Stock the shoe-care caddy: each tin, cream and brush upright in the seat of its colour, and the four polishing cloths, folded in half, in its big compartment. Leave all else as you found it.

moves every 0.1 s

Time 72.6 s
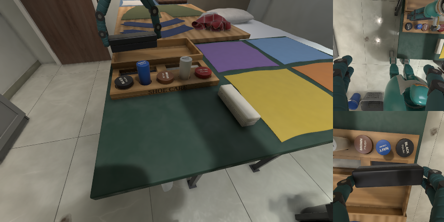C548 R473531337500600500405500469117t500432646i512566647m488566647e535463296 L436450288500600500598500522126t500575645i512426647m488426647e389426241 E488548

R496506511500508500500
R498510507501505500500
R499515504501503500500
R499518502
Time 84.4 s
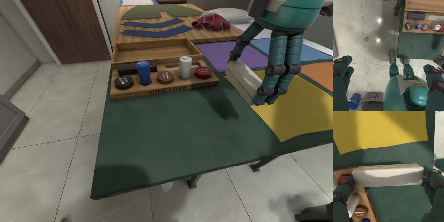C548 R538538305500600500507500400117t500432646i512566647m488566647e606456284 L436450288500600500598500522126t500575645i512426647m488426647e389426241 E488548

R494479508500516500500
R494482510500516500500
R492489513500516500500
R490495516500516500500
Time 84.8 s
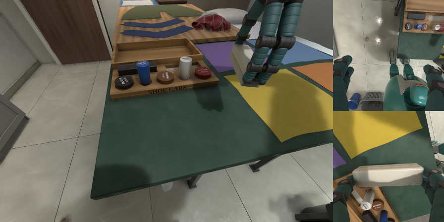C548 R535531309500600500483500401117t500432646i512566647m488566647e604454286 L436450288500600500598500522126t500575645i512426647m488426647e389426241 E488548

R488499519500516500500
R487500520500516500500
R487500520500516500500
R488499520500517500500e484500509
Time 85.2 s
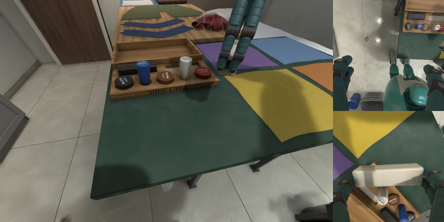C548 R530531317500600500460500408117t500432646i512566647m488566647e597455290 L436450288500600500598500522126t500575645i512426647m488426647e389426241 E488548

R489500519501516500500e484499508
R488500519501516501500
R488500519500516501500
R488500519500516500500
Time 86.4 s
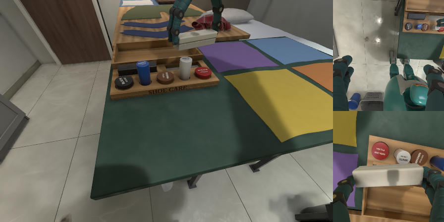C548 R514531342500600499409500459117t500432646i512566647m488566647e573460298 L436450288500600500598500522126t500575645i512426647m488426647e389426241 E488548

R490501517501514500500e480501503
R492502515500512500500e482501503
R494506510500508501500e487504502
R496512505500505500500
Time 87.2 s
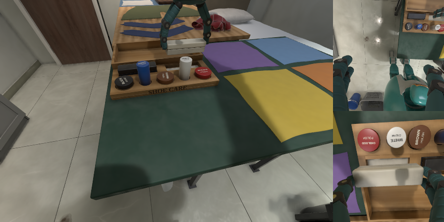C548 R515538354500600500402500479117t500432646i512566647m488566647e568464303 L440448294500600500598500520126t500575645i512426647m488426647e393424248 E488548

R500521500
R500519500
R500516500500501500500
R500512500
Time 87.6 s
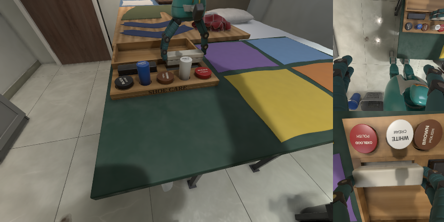C548 R510548349500600500403500478117t500432646i512566647m488566647e562470299 L436450288500600500598500522126t500575645i512426647m488426647e389426241 E488548

R500507500500500500500
hold
hold
hold
R501502500
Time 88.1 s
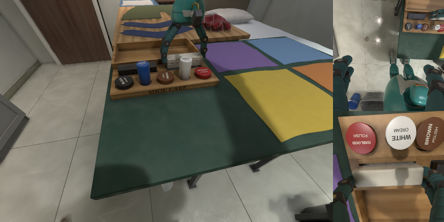C548 R510549349500600500403500478117t500432646i512566647m488566647e562471299 L436450288500600500598500522126t500575645i512426647m488426647e389426241 E488548

R501504500
R501505500
R500505500
R500505500
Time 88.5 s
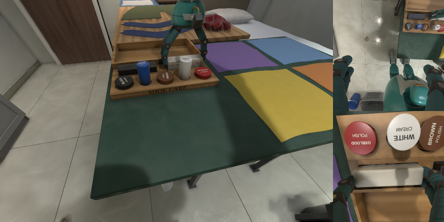C548 R510551349500600500403500478117t500432646i512566647m488566647e562472299 L436450288500600500598500522126t500575645i512426647m488426647e389426241 E488548

R500505500
R500505500i500487502
R500505500
hold
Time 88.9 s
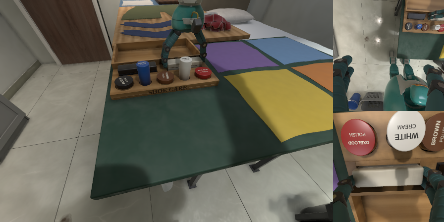C548 R510554349500600500403500478117t500431646i512566647m488566647e561474299 L436450288500600500598500522126t500575645i512426647m488426647e389426241 E488548

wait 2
Rt500507501i500494501m500494501
Rt500499500i500500501m500500501
Rt500499500i500502500m500502500
Rt500498500i500503500m500503500
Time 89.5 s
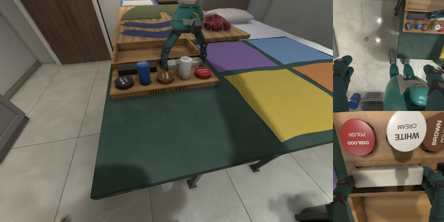C548 R510554349500600500403500478121t500429646i512567647m488568647e561474299 L436450288500600500598500522126t500575645i512426647m488426647e389426241 E488548

R500500500t500497501i500503500m500503500
Rt500496500i500506500m500505500
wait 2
Rm500501500
hold
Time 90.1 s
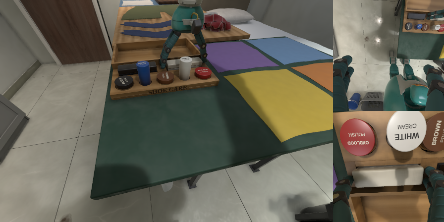C548 R510554349500600500403500478126t500425646i512574646m488574647e561474299 L436450288500600500598500522126t500575645i512426647m488426647e389426241 E488548

hold
R500496500 L500504500500498500500
R500490500 L500508500500496500500e497499496
R499483500e503487502 L500514500500494500500e496496493
R500477500e503484502 L500518500500492500500e495495491
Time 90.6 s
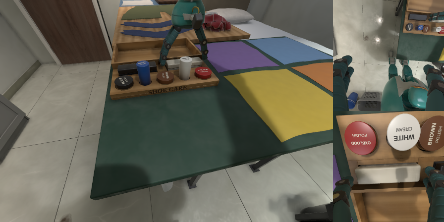C548 R510550349500600500403500478126t500425646i512574647m488574647e562471299 L436453288500600500596500527126t500575645i512426647m488426647e388425239 E488548

R500472500e505483501 L500522500500490500500e495497491
R500469500e504483500 L500524500500489500500e494501494
R500473499e503485500 L499523500500490500500
R500477500 L500519500500492500500
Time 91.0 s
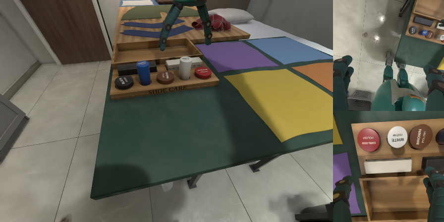C548 R515536354500600500402500479126t500425646i512574647m488574647e568462303 L440461294500600500592500539126t500575645i512426647m488426647e389424244 E488548

R500484500 L500514500500494500500
R500488500 L500510500500495500500
hold
hold
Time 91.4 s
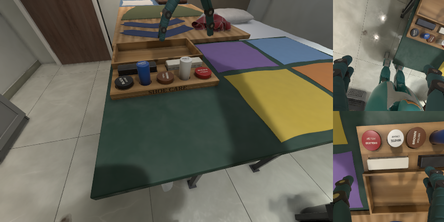C548 R510533349500600500403500478126t500425646i512574647m488574647e565461299 L436467288500600500588500547126t500575645i512426647m488426647e385427237 E488548

hold
hold
R501500498500498500500t500504500i500496500m500496500 L502503500500499500500t500496500i500504500m500504500
R502500495500496500500t500512500i500488500m500488500 L504506500500497500500t500488500i500512500m500512500
R503500492500494500500t500512500i500488500 L506510499500494500500t500488500i500512500m500512500
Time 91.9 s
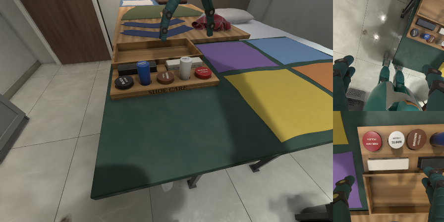C548 R510533348500600500403500476126t500427646i512571647m488571647e566461299 L437468288500600500588500548126t500573646i512429647m488429647e385427237 E488548

R503500488500491500500t500510499i500489499m500490499 L508513498500492500500t500490500i500511500m500511500
R504499485500488500500t500507499i500489499m500490499 L511516498500491500500t500493500i500511500m500511500
R504499483500486500500t500506500i500488500m500489500 L513519498500489500500t500494500i500511500m500511500
R505500481500485500500t500505500i500487500m500488500 L514521497500488500500t500494500i500511500m500511500
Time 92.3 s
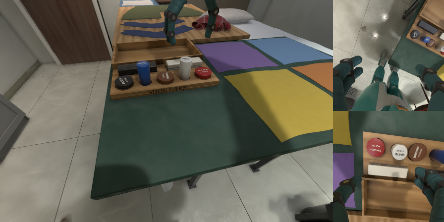C548 R512533343500600500408500462099t500441645i512556646m488557647e572460299 L441474287500600500581500558099t500560646i512444647m488444647e386429239 E488548

R505500480500485500500t500506500i500487500m500488500 L515522497500487500500t500494500i500511500m500511500
R506500480500485500500t500507500i500488500m500488500 L515522497500487500500t500493500i500511500m500511500
R506500480500485500500t500508500i500488500m500488500e513494497 L515522497500487500500t500492500i500511500m500511500
R506500480499484500500t500509500i500488500m500488500 L514523497500487500500t500491500i500512500m500512500
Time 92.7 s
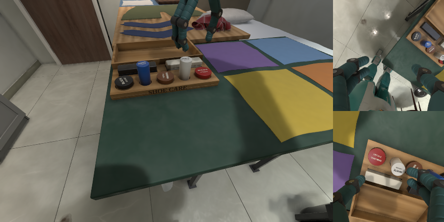C548 R514533333500600500420500440074t500449646i512540646m488541647e578459297 L448485286500600500567500574075t500551646i512458647m488458647e388431242 E488548

R505499481499484500500t500509500i500495500m500489500 L514522498500487500500t500491500i500511500m500511500
R505500481500485500500t500510500i500495500m500495500 L514522498500487500500t500491500i500505500m500505500
R505500480500485500500t500509500i500497500m500496500 L514522498500487500500t500491500i500504500m500504500e507502509
R506500480500484499500t500511500 L515522497500487500500t500489500
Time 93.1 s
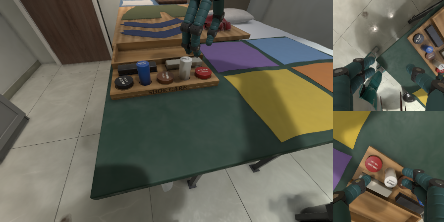C548 R517532325500600500436500423055t500460646i512532646m488532647e584457295 L454494285500600500551500586056t500540646i512467647m488467647e390433246 E488548

R506500480500484499500t500503500i500497500m500495500 L515522497501487500500t500497499i500505499m500505499
R505499480500485500500t500502500i500499500m500499500 L515522497501487500500t500490498i500511498m500511498
R505500480499485500500t500503500i500498500m500498500 L514522497500487500500t500497499i500502499m500502499
R505500480499485500500t500508499i500495499m500496499 L514522497500487500500t500489498i500505499m500505499
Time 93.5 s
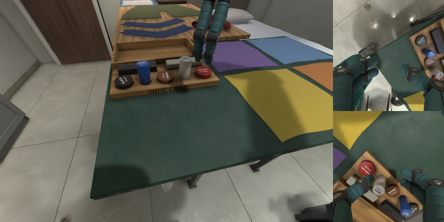C548 R519532316500600500456500410047t500465646i512530646m488529647e589456294 L460504284500600500533500594039t500531645i512475646m488475646e394435251 E488548

R506500481500485500500t500501500i500499500m500500499e509495495 L515522498500488500500t500501501i500495501m500495501
R505500481500484500500t500501500i500501500m500502500 L515522497500488500500
R505500480500484500500 L514522497500487500500t500504501
R506501480499485500500 L514522497500487500500
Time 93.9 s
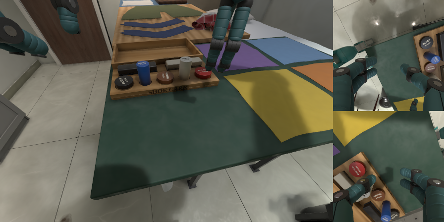C548 R521532308500600500478500402044t500468645i512529646m488530646e592455292 L467514282500600500515500599043t500531645i512471647m488471647e399439256 E488548

R506500480500485500500 L514522498500487500500
R505500480500485500500 L515522498501487500500
R505500480500485499500 L515522497501487500500
R505500482500485499500 L514521497500488499500
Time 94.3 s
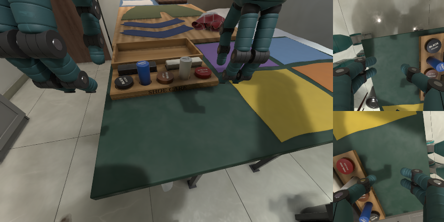C548 R524532299500600500500500400044t500469645i512530646m488530647e596455290 L473523281499600500496500600044t500531645i512470647m488470647e405443261 E488548

R505500483500486500500 L513520498500488499500
R504500485499488500500 L511517498500490500500
R503500487499491500500 L509513498500492500500
R502500491500493500500 L506509499500494500500
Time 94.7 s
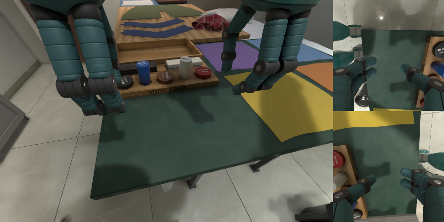C548 R526532293500600500518500402044t500469645i512530646m488530647e598454289 L478530280500600500481500598044t500531645i512470647m488470647e409447265 E488548

R502500494500495500500 L504506500
L502503500500499500500
hold
hold
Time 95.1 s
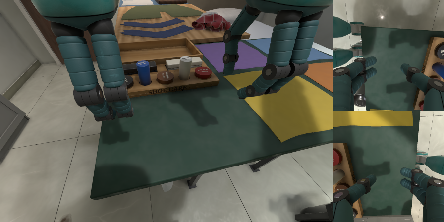C548 R526532291500600500523500403044t500469645i512530646m488530647e599454289 L479532280500600500478500597044t500531645i512470647m488470647e410449265 E488548

hold
B500498500
B501495500
B501490500
B502486500
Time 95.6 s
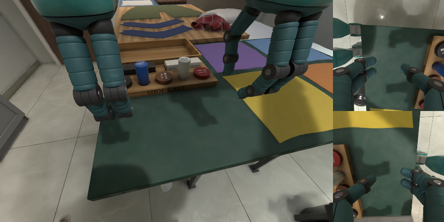C548 R531531297500600500521500402044t500469645i512530646m488530647e603453293 L483531286500600500479500598044t500531645i512470647m488470647e415447272 E488548

L501500500 B502483501
B503480501
B503476500
B504473500
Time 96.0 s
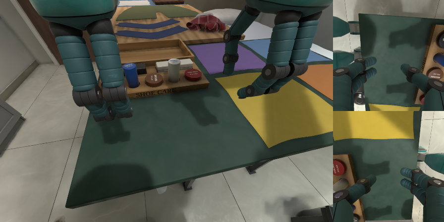C549 R532530297500600500522500402044t500469645i512530646m488530647e605452294 L485530287500600500478500598044t500531645i512470647m488470647e416447272 E488548

B504470501
B504468501
B504466500
B505464500
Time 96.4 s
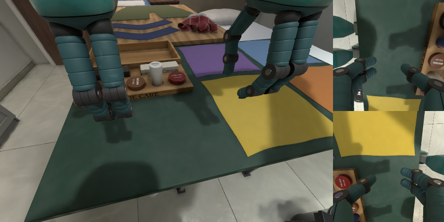C549 R533533297500600500522500402044t500469645i512530646m488530647e605455294 L485533287500600500478500598044t500531645i512470647m488470647e416449272 E488548

R500500500 B505463501
B505462501
B505461501
B506461501
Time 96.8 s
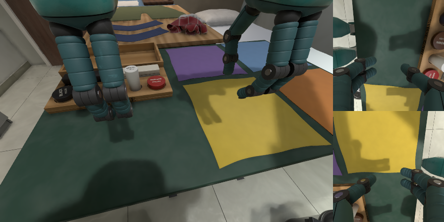C548 R533525299500600500522500402044t500469645i512530646m488530647e606448296 L486525288500600500478500598044t500531645i512470647m488470647e417442274 E488548

B506461501
B505462500
B505463500
B505464501
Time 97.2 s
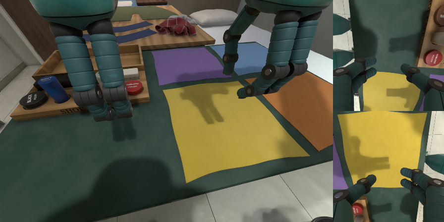C548 R530529295500600500521500402044t500469645i512530646m488530647e602451292 L483529285500600500479500598044t500531645i512470647m488470647e414445271 E488548

B505465501
B504468501
B504471500
B503473500
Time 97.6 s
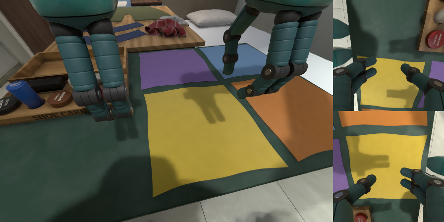C549 R533529296500600500521500402044t500469645i512530646m488530647e605451293 L486529285500600500479500598044t500531645i512470647m488470647e417445271 E488548

B503476501
B503480501
B503483500
B502486500
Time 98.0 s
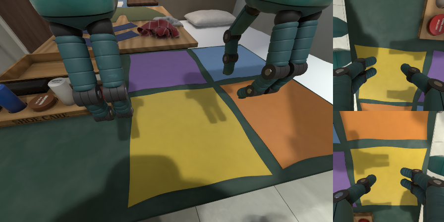C548 R532529295500600500522500402044t500469645i512530646m488530647e605451292 L485529285500600500479500598044t500531645i512470647m488470647e416445271 E488548

B501490500
B500495500
hold
hold
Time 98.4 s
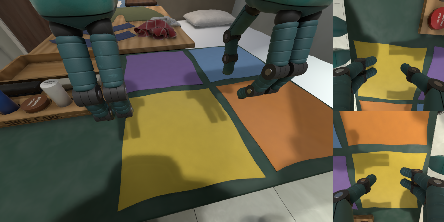C548 R530532297500600500521500402044t500469645i512530646m488530647e602455293 L482532287500600500479500598044t500531645i512470647m488470647e413449273 E488548

hold
hold
hold
hold
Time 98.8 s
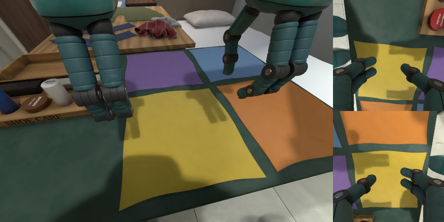C548 R530532297500600500521500402044t500469645i512530646m488530647e602454293 L482532287500600500479500598044t500531645i512470647m488470647e413449273 E488548

hold
R500505500 L501505501
R501511500 L502511502
R502518499 L503518502
R502522499 L503522503
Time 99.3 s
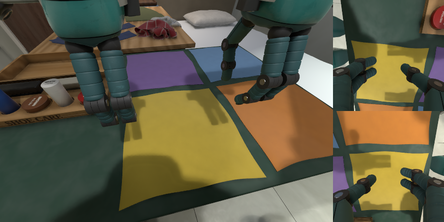C548 R530535297500600500521500402044t500469645i512530646m488530647e602457294 L483535287500600500479500598044t500531645i512470647m488470647e414451274 E488548

R502526500500501500500 L504526504
R502528500 L504528505
R502525499 L504526504
R501521499 L503521502
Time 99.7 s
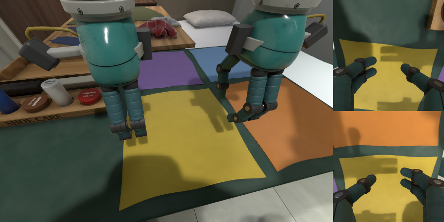C548 R531548297500600500520499402044t500469645i512530646m488530647e601464295 L485548289500600499480501598044t500531645i512470647m488470647e418459276 E488548

R500518500 L501518501
R500516500 L500516501
R500513500 L500513500
R500511500 L500510500
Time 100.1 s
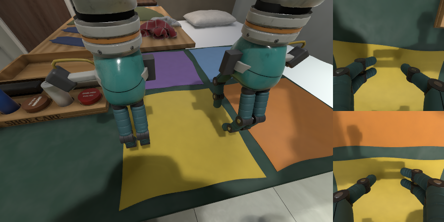C548 R531555297500600500520500402044t500469645i512530646m488530647e601468295 L485555289500600499480501598044t500531645i512470647m488470647e419464277 E488548

R500508500 L500508500
R500506500 L500507500
R500505500 L500505500
R500505500 L500505500
